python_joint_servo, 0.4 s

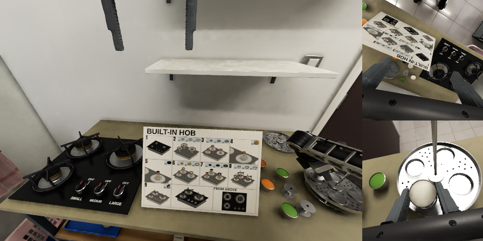R joints 45 67 -60 77 35 -92 -66, 396 -619 86, -15 -69 -71, -98 21 0, 46. L joints 147 -2 -118 53 151 -106 49, 403 -5 535, 0 0 -100, 0 100 0, 110. Torso joints 466. Base. Camera 129 -13 542, 84 -12 -53, -14 -99 0
right.servo_j([0.783, 1.171, -1.039, 1.342, 0.609, -1.608, -1.154])
right.gripper.move(0.046)
left.servo_j([2.574, -0.039, -2.067, 0.922, 2.643, -1.858, 0.854])
left.gripper.move(0.110)
torso.move(0.466)
base.move(0.000, 0.000, 0.000)

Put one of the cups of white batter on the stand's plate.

right.servo_j([0.774, 1.159, -1.042, 1.324, 0.603, -1.593, -1.148])
right.gripper.move(0.036)
